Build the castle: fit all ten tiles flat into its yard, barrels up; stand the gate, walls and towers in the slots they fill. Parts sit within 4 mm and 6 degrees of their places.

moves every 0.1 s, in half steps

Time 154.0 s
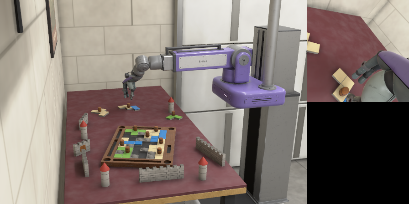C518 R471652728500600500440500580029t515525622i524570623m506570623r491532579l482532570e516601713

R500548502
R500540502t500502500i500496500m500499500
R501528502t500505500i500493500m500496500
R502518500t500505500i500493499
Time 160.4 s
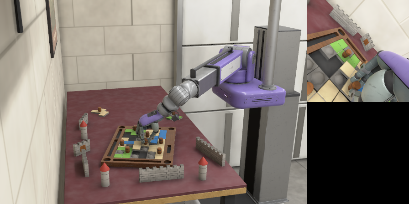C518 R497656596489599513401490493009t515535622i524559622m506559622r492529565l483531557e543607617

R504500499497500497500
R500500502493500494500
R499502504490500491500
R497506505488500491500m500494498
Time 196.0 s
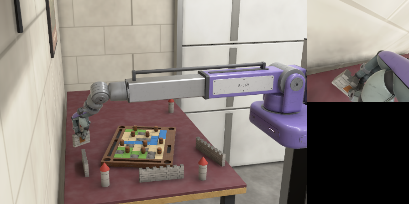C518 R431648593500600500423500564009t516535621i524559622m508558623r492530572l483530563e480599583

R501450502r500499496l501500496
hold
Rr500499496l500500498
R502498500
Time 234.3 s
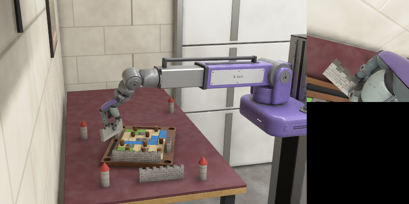C518 R462641594508600498409508541009t516535622i523560622m507558623r492529564l483531556e508590596

R562484601499546494500
R563488599500546492500
R561490599500546492500
R561492599499548494500
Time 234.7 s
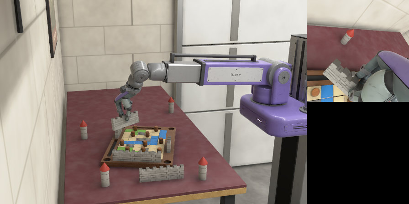C518 R476639617511599493431513571009t516535622i523560622m507558623r492529564l483531556e515587608

R562498601497548493500
R563504599497550493500
R563508599496552493500
R560516594496554493500
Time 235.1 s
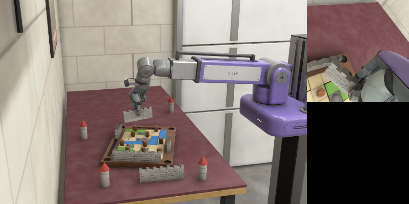C518 R488640636511598486460518590009t516535622i523560622m507558623r492529564l483531556e521587622

R554526585495554495500
R544536568497546495500
R530544548499534496500
R516544526499520498500
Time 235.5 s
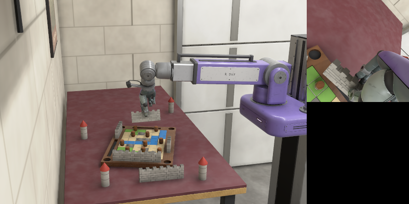C518 R496648648509598480488521597009t516535622i523560622m507558623r492529564l483531556e524592633

R508534510
R503520503
hold
Rt499520492m499487493l500500501
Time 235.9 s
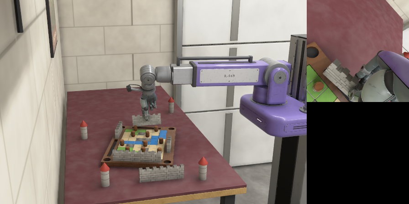C518 R496651648508598480490521597009t516535622i523560622m507558623r492529564l483531556e524597634

hold
hold
R500506500502506499500
R500510500505510497500
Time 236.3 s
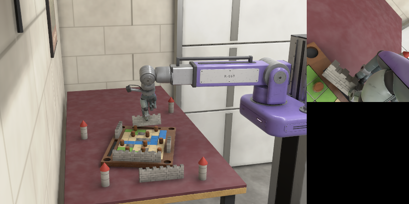C518 R496652648509598481492520598009t515535622i523559622m508558623r492529564l483531556e523597634

R500510500502510499500
R500508502
R501504504500508500500
R503502505502512499500t501520492i500494499m497486493
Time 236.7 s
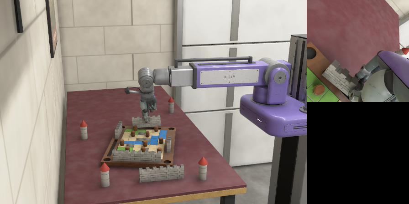C518 R496654649508598481498519598009t515535622i523559622m508558623r492529564l483531556e522599633

R504500501506514499500
R500502498513512499500
R497502493519502498500
R495502488523494497500i499495499m501487494
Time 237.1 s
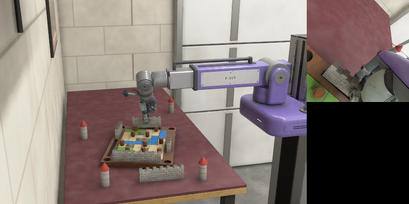C518 R496654648508599488504511599009t514535622i524559622m504558623r492529564l483531556e520601630

R495502488523490499500
R496504491519492505500
R501508496510494509500
R504510499504498511500
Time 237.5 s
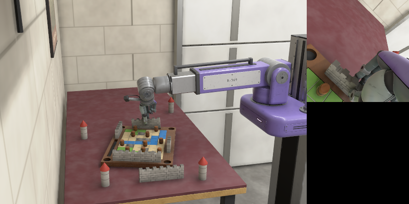C518 R496656647505600502498498600009t515535622i523559622m505557623r492529564l483531556e521604623

R506510501502500511500
R506508501
R504504501499500504500
R502502500
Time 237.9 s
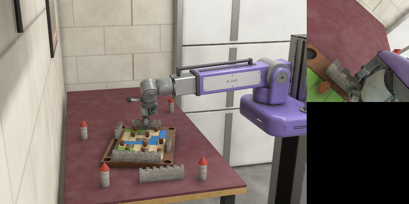C518 R496657647501600502498498600009t515535622i524559622m505557623r492529564l483531556e525606623

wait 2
Rt500511496i500497499m500493497r500500499
R500498502t500499500i500499500m500499500r500500501l499500500
Ri500501500m500501500r499500500l499500500
Rr500500499l501500500
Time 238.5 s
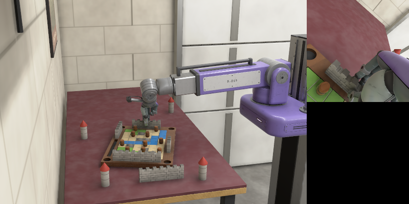C518 R496657647501600502498498600012t515532622i524560622m505558624r492529565l482531556e525606623

R502498500t500500499i500502500m500501499r500500499l501500500
Rm500501500
Rt500496500i500505501m500506500r500500501l500500501
Rt500494500i500507500m500509500r500501507l500500506
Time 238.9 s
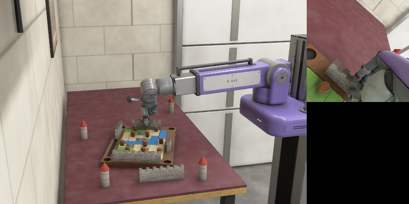C518 R496657647501600502498498600017t515531622i524564623m505562623r492529565l482531556e525606623

Rt500495500i500505500r500501506l500501510
Rt500498500m501504500l500501507
Rr500500505l501500506
Ri500501500r500500505l500500505
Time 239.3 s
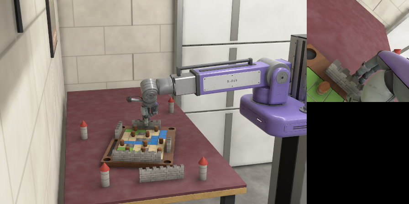C518 R496657647501600502498498600025t515527622i524567623m506568623r492530573l482531565e525606623

R500486502t500498500i500502500m500502499
R500470500i500502500r499501503
R501454494500494500500l500501502
R499448485500484500500r499501502
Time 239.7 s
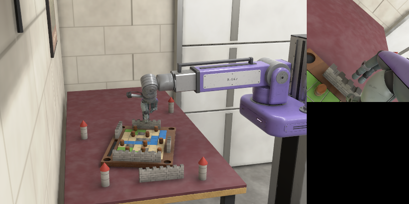C518 R496652646501600502497498600029t515525622i524569623m506570622r491531577l482531569e525602622

R498458473500466500500r500501501l500501502
R495472460500450500500
R496484450500442500500
R495486441500440500500
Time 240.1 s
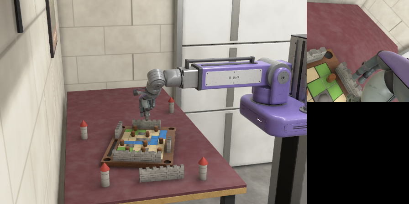C518 R495646638501600503467498594029t515525622i524569623m506570622r491531578l481532570e532596618

R495488435498438501500
R494488431498438501500
R495490427498438501500
R496492423498438501500
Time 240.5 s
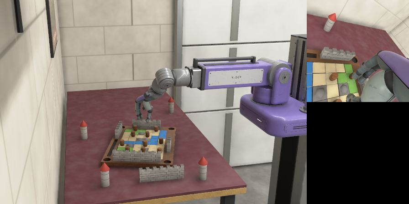C518 R494643624499600502430498572029t515525622i524569623m506570622r491532578l481532570e540594614

R498494423498440500500
R498494421498440500500
R500494420498440500500
R501494418498438501500
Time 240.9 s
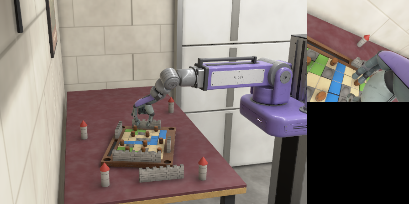C518 R493642606499600502405499532029t515525622i524569623m506570622r491532578l481532570e544594609

R503496418498438501500
R507498417496438499500
R509498420496440499500
R511498420498440500500
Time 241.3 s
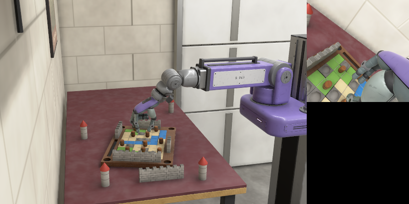C518 R495642589499600501401499489029t515525622i524569623m506570622r491532578l481532570e546593606

R515498421498440500500
R518498422498438500500
R520500425496438499500
R521502427496438499500
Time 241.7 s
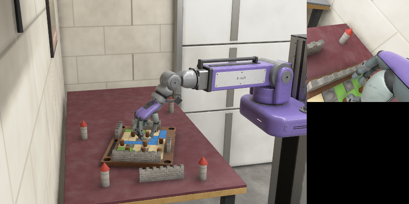C518 R498642573499600501414499449029t515525622i524569623m506570622r491532578l481532570e544593601

R523502427497438497500
R525502430499438498500
R524504432499438498500
R526506434498438500500
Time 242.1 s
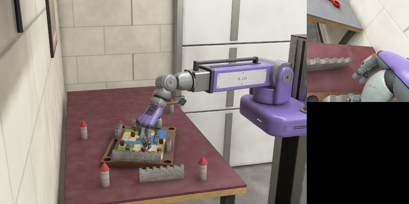C518 R502643560499600501440500420029t515525622i524569623m506570622r491532578l481532570e539594596

R527506439499440498500
R526508442499440498500
R525510446499438498500
R522512452499440498500
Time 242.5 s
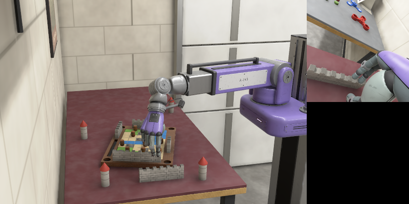C518 R507645548499600501478500402029t515525622i524569623m506570622r491532578l481532570e532595588

R519510461499446498500
R516512469499452498500
R511514478499462498500
R508516485499476498500
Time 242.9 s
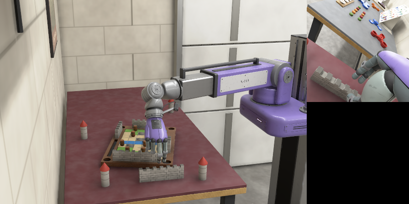C518 R511648540500600500514500401029t515525622i524569623m506570622r491532578l481532570e526597581

R506510493499488498500
R504504499500496500500
hold
hold
